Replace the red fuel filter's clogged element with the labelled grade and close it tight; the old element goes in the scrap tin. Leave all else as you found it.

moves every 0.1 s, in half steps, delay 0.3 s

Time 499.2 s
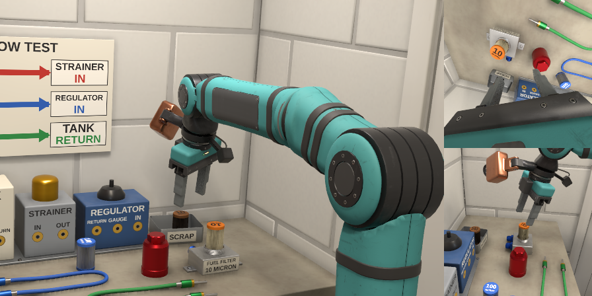C513 R489606590493598521449515415062

R464514481485458490500
R464514481486458492500
R465514483485460493500
R471514485487464494500
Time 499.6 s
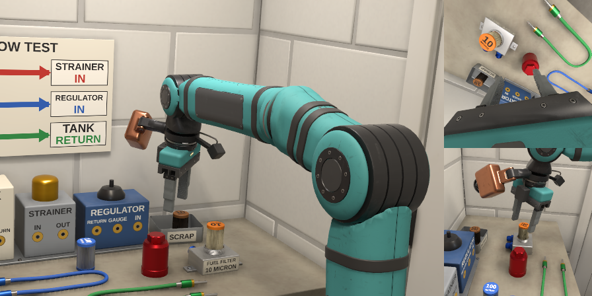C513 R482609588496599511475510404062

R479514488490472497500
R486516492494482498500
R495514493496488499500
R500510497
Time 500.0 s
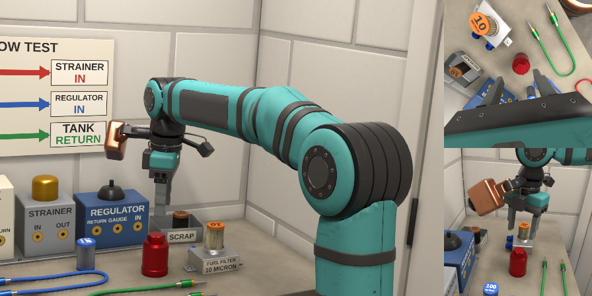C513 R476612585499600502499502400062

hold
R501500498
hold
hold
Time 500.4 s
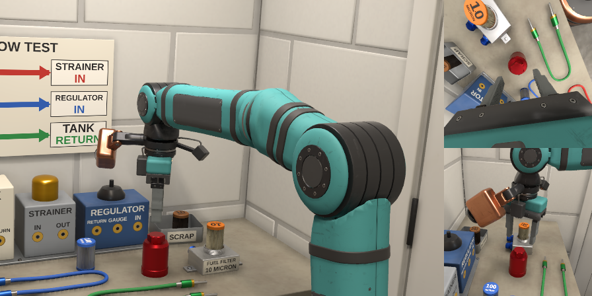C513 R475615584500600500506500400062

R501506498500500500488
R501516498
R501530498
R501540498500502500500
R501542498
